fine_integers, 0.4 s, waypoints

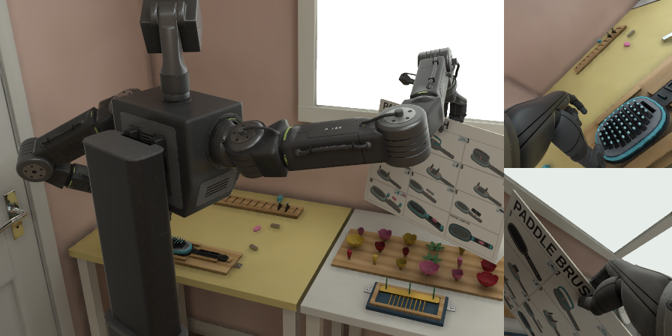R 558 -402 1283, 0 0 -100, 100 0 0, 0, tips 12 30 105, 16 42 105, 4 41 103, -11 38 102, -23 41 92. L 217 345 874, -1 0 -100, -94 -33 1, 38, tips 13 -6 97, 13 -75 100, 6 -37 62, -8 -34 55, -18 -33 49. Base. Camera -708 -958 1758, 66 64 -40, 68 -73 -4
55843,-40172,128287,22183,22175,10,0,1210,3021,10458,1606,4191,10532,369,4116,10253,-1088,3781,10188,-2340,4127,9156,21743,34450,87375,25596,-18095,-77,3765,1303,-570,9723,1274,-7486,10021,551,-3703,6237,-835,-3373,5534,-1812,-3295,4948,0,0,0

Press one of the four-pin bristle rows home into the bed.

55798,-40184,128379,22176,22168,15,0,1197,4533,9849,1628,3217,10168,378,3979,10179,-1028,3538,10092,-2329,4120,9153,23038,34728,86938,25647,-18132,67,2758,1297,-1135,9064,1265,-6734,9158,551,-3603,6237,-835,-3373,5634,-1812,-3295,5048,10,22,5
